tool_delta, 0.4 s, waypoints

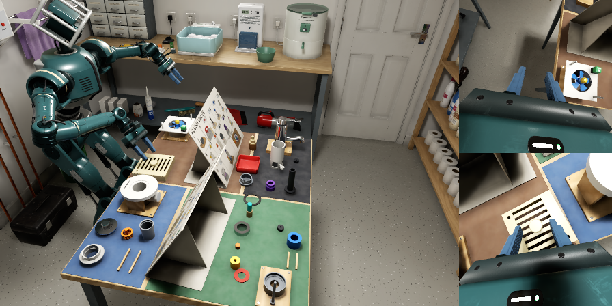R -359 870 1209, 58 77 -26, -41 0 -91, 56. L -275 749 1724, 64 75 -14, -21 0 -98, 41. Base. Camera 957, 0 58 81, 100 0 0

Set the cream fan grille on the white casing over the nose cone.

R489496540499498499500 B500500500
